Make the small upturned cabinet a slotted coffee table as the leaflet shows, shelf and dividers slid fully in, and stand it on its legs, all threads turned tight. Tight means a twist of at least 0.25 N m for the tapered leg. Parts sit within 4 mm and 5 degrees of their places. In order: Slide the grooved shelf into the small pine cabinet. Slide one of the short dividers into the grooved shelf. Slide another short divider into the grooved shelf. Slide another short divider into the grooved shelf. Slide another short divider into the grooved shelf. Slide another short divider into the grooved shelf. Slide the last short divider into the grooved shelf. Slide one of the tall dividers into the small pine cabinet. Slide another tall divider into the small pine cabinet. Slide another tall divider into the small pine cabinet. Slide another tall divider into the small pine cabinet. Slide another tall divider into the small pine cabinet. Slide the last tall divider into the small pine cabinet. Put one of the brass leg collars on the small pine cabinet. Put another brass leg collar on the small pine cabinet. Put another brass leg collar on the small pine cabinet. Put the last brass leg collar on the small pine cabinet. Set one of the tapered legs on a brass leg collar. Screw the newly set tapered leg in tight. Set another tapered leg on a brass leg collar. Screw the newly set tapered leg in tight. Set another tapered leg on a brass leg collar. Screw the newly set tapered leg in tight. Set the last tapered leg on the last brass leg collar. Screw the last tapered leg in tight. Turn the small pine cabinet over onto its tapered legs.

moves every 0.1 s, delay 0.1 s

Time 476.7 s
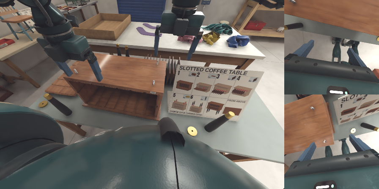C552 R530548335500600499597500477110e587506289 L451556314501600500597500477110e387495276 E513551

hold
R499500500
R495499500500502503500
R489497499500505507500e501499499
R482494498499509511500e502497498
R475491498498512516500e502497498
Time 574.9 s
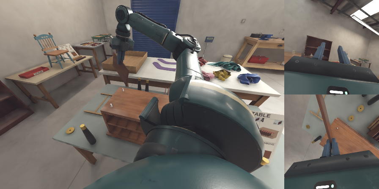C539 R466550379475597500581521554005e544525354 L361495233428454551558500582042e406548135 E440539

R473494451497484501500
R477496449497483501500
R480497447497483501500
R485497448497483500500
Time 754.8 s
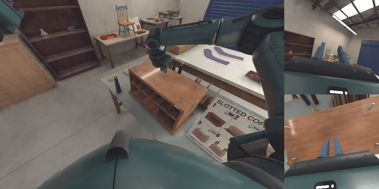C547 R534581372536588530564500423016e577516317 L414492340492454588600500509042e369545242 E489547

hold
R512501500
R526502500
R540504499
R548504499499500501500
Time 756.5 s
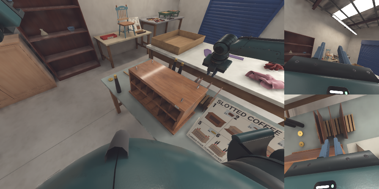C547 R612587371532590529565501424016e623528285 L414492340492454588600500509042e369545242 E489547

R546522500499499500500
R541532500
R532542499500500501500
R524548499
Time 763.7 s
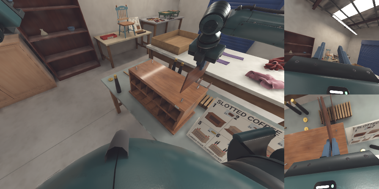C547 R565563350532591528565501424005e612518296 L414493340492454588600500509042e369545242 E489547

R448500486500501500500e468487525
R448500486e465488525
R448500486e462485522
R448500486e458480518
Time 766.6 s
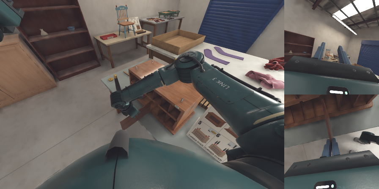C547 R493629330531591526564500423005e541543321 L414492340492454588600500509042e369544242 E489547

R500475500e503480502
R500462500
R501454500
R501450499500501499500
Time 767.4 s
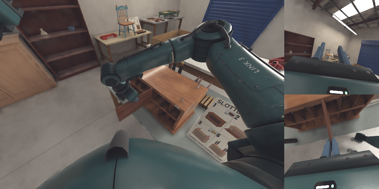C547 R493591330532591527564500423005e547520320 L414492340492454588600500509042e369545242 E489547

R501449500
R507450505
R515455512e516468490
R526470522e524474491
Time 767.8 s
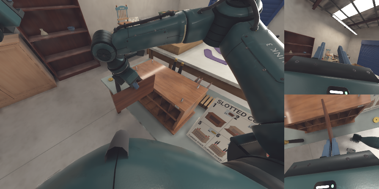C547 R496570332532591526564500423005e553508317 L414492340492454588600500509042e369545242 E489547

R534484529
R539495533
R540499534501501499500
R540500534
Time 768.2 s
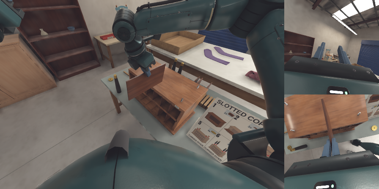C547 R512566346532591527563500423005e567507316 L414492340492454588600500509042e369545242 E489547

R540499534e529504496
R539500533500500500500e526503495
R535499529
R526499522
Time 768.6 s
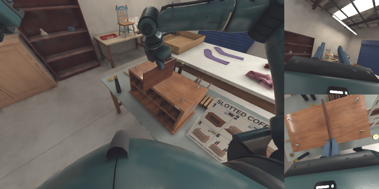C547 R529566360532591527563501422005e579509314 L414492340492454588600500509042e369545242 E489547

R517500515
R509500508
hold
hold
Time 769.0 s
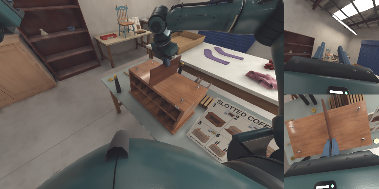C547 R534566364532591527563501422005e581510313 L414492340492454588600500509042e369545242 E489547

hold
R500506500
R500511500
R500509500
hold
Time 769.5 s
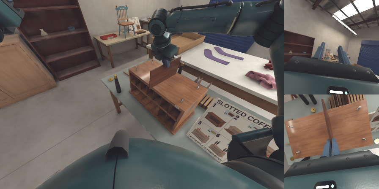C547 R534569364533591527563501422005e581511314 L414492340492454588600500509042e369545242 E489547

R500500500
hold
hold
R500502500
R500504500
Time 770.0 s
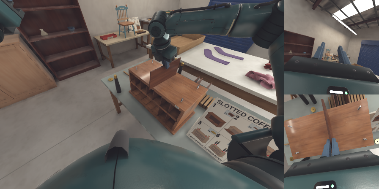C547 R534569364532591527563501422005e582511314 L414492340492454588600500509042e369545242 E489547

R500506500
R500505500
R500505500
R500505500
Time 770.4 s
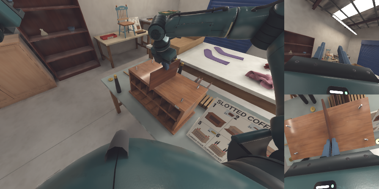C547 R534572364533591527563501422005e582512314 L414492340492454588600500509042e369545242 E489547

R500505500
R500505500
R500505500
R500505500
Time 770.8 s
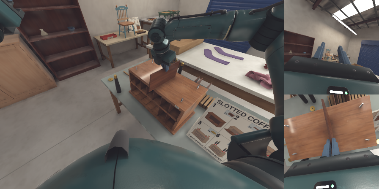C547 R534574365533590528563501422005e582513315 L414492340492454588600500509042e369545242 E489547

R500506499
R500499500
hold
R500500500
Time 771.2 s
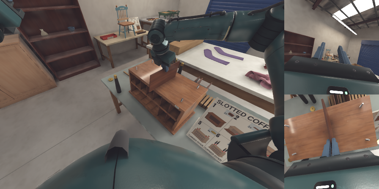C547 R534574364533590527563501422005e581514315 L414493340492454588600500509042e369545242 E489547

hold
hold
hold
R500500500499500500510
R500500499499500500509
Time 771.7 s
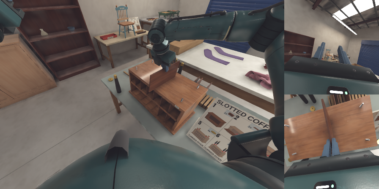C547 R534574364533590528563501423009e582514315 L414492340492454588600500509042e369545242 E489547

hold
R500500500
R500501501
R500504500500500501500
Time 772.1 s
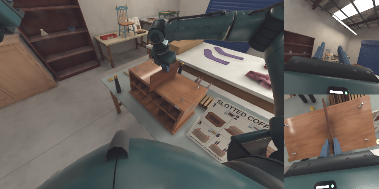C547 R534574364533591527563500422014e582514315 L414492340492454588600500509042e369545242 E489547

R501506500
R501504500
hold
hold
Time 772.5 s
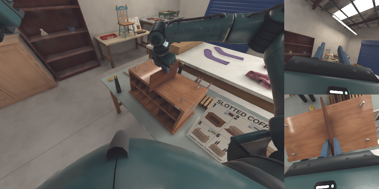C547 R534576364532591527563501423014e582515315 L414492340492454588600500509042e369545242 E489547

hold
hold
R500500500500499500486
hold
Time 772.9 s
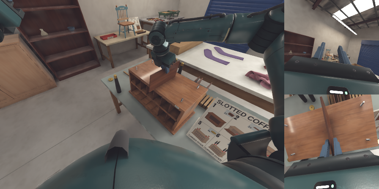C547 R534576364532591527564501423012e582515315 L414492340492454588600500509042e369545242 E489547

hold
hold
hold
hold
R500493500
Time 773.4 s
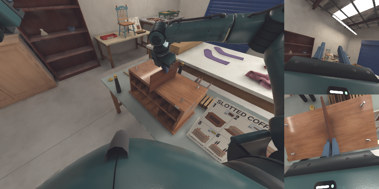C547 R534576364532591527564501423005e582515315 L414492340492454588600500509042e369545242 E489547

R500485500
R500480500
R500480500
R500483500
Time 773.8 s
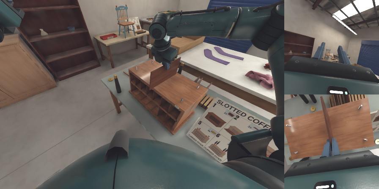C547 R534568364532591527564501423005e582512314 L414492340492454588600500509042e369545242 E489547

R500487500
R500492500
hold
hold
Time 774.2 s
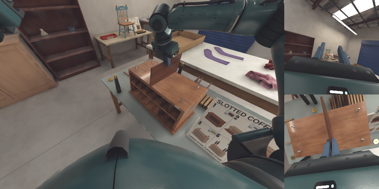C547 R534565364532591527564501423005e582511313 L414492340492454588600500509042e369545242 E489547

hold
R491500493
R481501485e489495502
R471502477e482493503
R465503472e477494504
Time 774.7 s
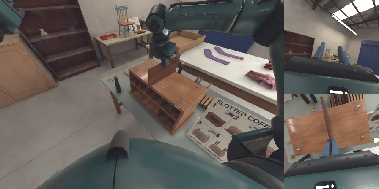C547 R529565360532591527564501423005e578509314 L414492340492454588600500509042e369545242 E489547

R461503468
R460503467
R460503467
R460504468
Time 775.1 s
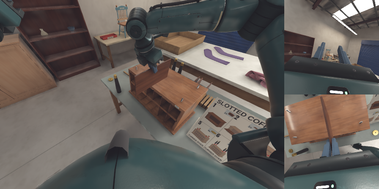C547 R512566346532591527564501423005e565507316 L414492340492454588600500509042e369544242 E489547

R459507468e463499502
R462512470e463500500
R470525476
R480538484
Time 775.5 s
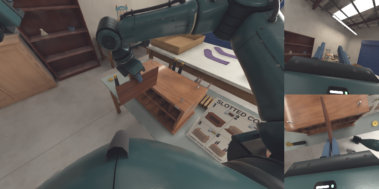C547 R495570333532591527564500423005e550509317 L414492340492454588600500509042e369545242 E489547

R490547492
R497551498500500501500
R499552500e492526506
R500551500e491525504
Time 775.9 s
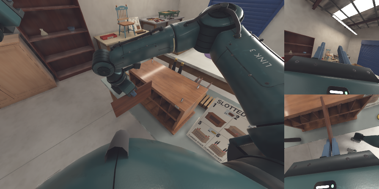C547 R491592330532591526563500423005e544520320 L414492340492454588600500509042e369544242 E489547

R500551500e490527503
R500551500
R499548500
R500545500
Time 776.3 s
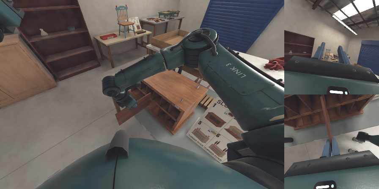C547 R491614330532591526563500423005e540533321 L414492340492454588600500509042e369545242 E489547

R500534500
R500522500
R500511500e496504499
hold
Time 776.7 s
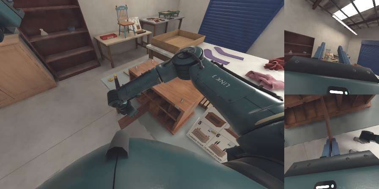C547 R491628330532591527563500423005e538540320 L414492340492454588600500509042e369545242 E489547

R499500500
hold
hold
hold
R504503503
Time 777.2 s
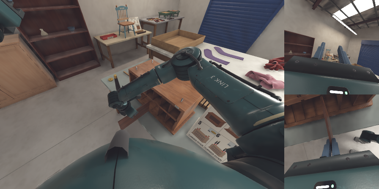C547 R491628330532591527564501423005e538540320 L414492340492454588600500509042e369545242 E489547

R507506506
R508507506
R507506505500501500500
R504503503
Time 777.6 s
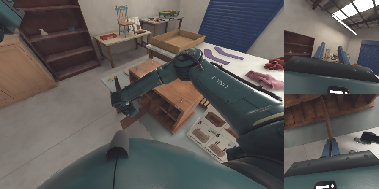C547 R494631332532591526563500422005e540541321 L414492340492454588600500509042e369545242 E489547

R501501502
hold
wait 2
R501501500
R502504501500499500500
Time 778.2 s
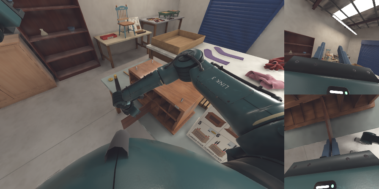C547 R494631332532591526563501422005e540541321 L414492340492454588600500509042e369545242 E489547

R502505502
R502505502
R501505501
R501505501499500500500
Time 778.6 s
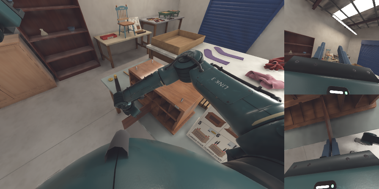C547 R495633333532591527563500423005e541543321 L414492340492454588600500509042e369545242 E489547

R501505501
R502504501
R503503502500500501500
R504502503
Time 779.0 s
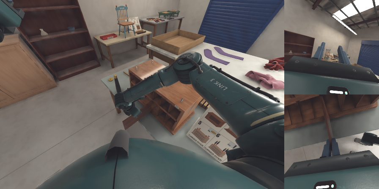C547 R496635334532591526564500423005e541544321 L414492340492454588600500509042e369545242 E489547

R505502504
R505502504
R505502504
R505501504499500500500
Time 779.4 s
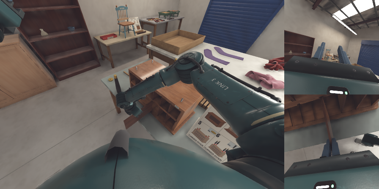C547 R497635335532591527564500423005e543544321 L414492340492454588600500509042e369545242 E489547

R505501504
R505501504
R505501504
R504500503500500500500
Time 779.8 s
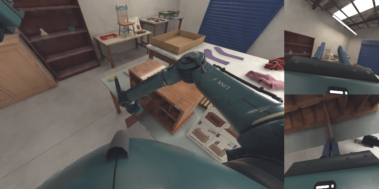C547 R499635337532591526563500423005e544543321 L414492340492454588600500509042e369545242 E489547

R503500502
hold
hold
hold
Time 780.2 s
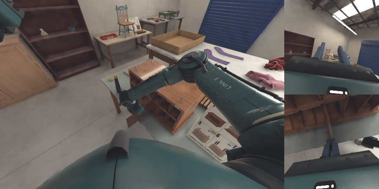C547 R500635337532591526564500423005e545543322 L414492340492454588600500509042e369545242 E489547

R506500505
R512500510e509496501
R515500513 Le500500500
R517501514
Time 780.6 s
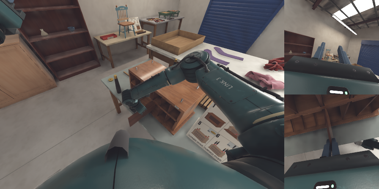C547 R504636341532591526563500423005e548543322 L414493340492454588600500509042e369545242 E489547

R521501517e525506501
R526501521e526504501
R524501520
R518501515
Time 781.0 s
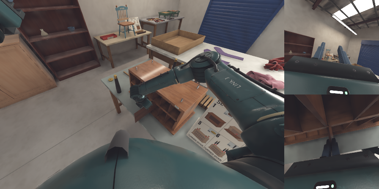C547 R514635349532591526564500423005e558543323 L414492340492454588600500509042e369545242 E489547

R511501508
R505501503500500500515
hold
R500501500
